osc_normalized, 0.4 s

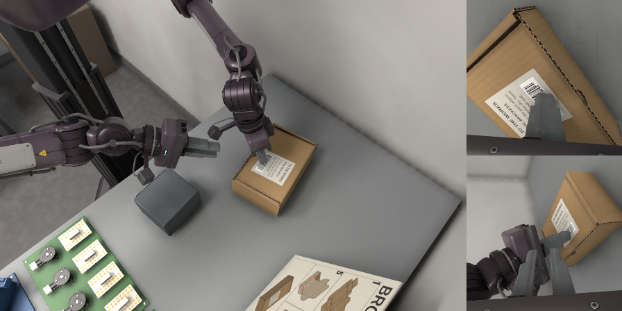R 442 -46 180, 74 54 -40, -27 -31 -91, 13. L 526 48 79, 31 -2 -95, -67 71 -23, 0. Base. Camera 679 -349 749, -28 46 -84, 87 50 -2

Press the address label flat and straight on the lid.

[0.000, 0.000, 0.000, 0.000, 0.000, 0.000, 0.76, 0.004, -0.002, 0.091, 0.000, 0.000, 0.000, 1.00, 0.000, 0.000, 0.000]
